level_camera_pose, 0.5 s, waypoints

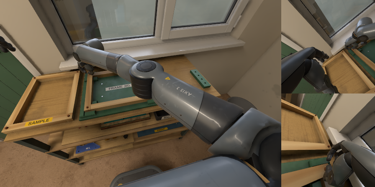R -326 448 541, -5 100 3, -86 -5 51, 3, tips 18 34 104, 25 62 108, 6 44 75, -13 40 67. L -428 181 292, 0 100 0, 24 0 -97, 96, tips 17 13 122, 29 -106 123, 6 -107 125, -18 -107 121. Base. Head -14 50. Camera 488, 0 77 64, 100 0 0
R419612385495600503414495551003t500500500i500500500m500500500r500500500 L393545323500600500524500403096t500500500i500500500m500500500r500500500 B500500500 E500500

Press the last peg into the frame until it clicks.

R419614385496600502414495551011t498492507 L393546324500600500524500403096
